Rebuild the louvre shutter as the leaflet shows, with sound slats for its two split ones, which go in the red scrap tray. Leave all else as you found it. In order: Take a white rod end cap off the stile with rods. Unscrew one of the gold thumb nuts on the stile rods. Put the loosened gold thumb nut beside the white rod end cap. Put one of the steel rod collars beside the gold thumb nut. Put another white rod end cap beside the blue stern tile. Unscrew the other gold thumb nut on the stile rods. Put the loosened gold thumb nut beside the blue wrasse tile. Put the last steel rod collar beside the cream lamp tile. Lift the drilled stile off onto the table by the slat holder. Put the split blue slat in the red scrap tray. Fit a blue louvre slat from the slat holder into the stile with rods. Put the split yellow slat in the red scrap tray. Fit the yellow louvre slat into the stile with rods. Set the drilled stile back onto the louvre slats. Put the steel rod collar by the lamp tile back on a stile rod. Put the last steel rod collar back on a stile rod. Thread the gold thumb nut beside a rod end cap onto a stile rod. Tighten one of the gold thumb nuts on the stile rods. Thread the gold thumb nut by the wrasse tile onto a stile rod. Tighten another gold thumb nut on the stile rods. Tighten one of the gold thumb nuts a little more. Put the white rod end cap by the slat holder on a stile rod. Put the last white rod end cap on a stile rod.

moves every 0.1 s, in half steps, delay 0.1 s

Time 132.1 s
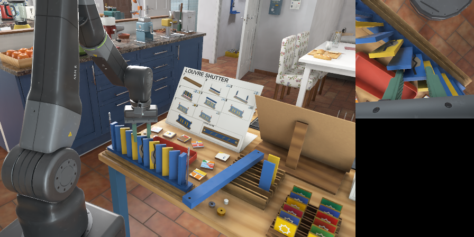C527 R470625453500600500401500486035e440493406

R500476500
R499458498
R499442498
R501426498
R500408500
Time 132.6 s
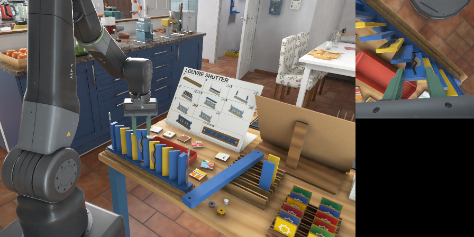C527 R470615453500600500401500486035e437489396

R498400499
R499402498
R504416501
R511434511
R522462525
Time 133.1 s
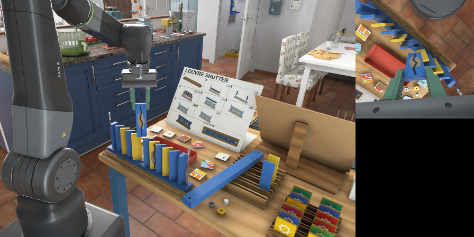C527 R472588454500600500401500486035e434485382

R537492539
R549520550496496499500
R555544556492486498500
R554558552483472495500
R551564541473454491500
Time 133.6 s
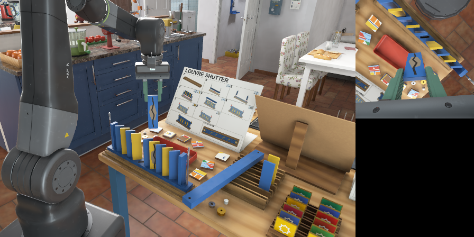C527 R483593466501600495402500479035e442491402

R543566532467442485500
R537566524466440480500
R532566519471440478500
R527570516475442477500
R520564512479452478500
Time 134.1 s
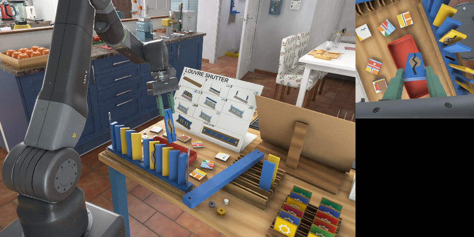C527 R494612474525593472427500432035e445504426

R511550505488468484500
R504532499494482490500
hold
hold
hold
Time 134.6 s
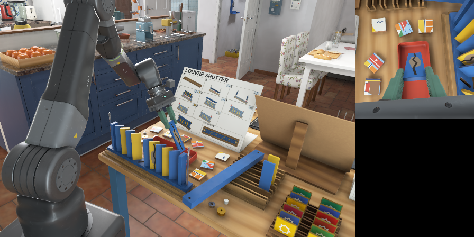C527 R497622475541587471443500418035e444508432

hold
R500516500
R501534502
R499544504
R495544505502500501500
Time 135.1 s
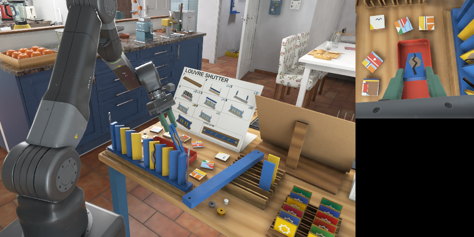C527 R497628476541587471443500418035e445511436

R482538512505500505500
R470530521508500510500
R465532524512500516500
R467536522515498521500
R471538517517500523500
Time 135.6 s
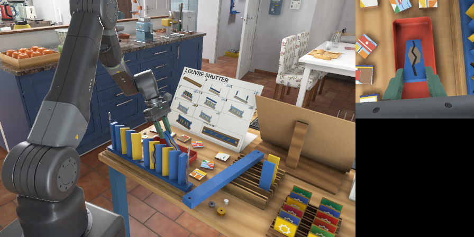C527 R489638481531593479443500418036e444515440

R475538514515500523500
R480538511515500523500
R483538510517500523500
R485538508517500521500
R488540507515500521500
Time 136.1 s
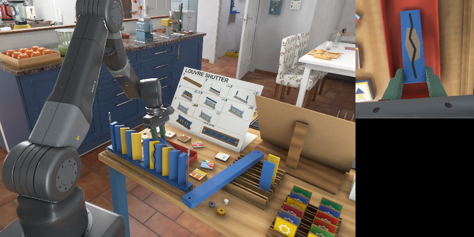C527 R484649485511599492443500418036e448518442

R493536504513500520500
R496526501510500515500
R498512499506500508500
hold
R498498499501500502500
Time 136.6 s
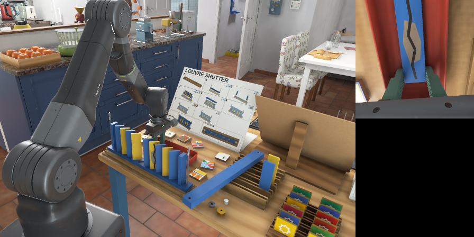C527 R483655486501600500443500418036e452520443

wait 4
R499500498
hold
hold
hold
R499500498500500500515
hold
hold
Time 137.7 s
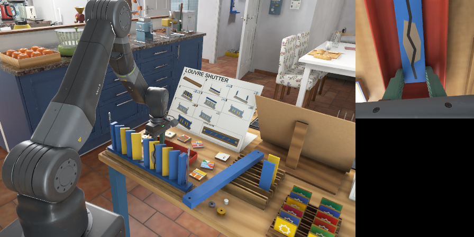C527 R483655486500600500443500418035e452520443

hold
hold
hold
R500486500
R500468500
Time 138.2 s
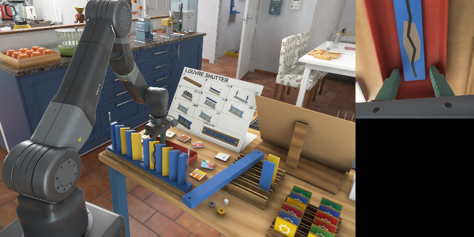C527 R482654486500600500443500418050e452520442

R501454496500502500500
R504448493500504500500
R519446484500508500500
R541444472500516500500
R559444458500526500500
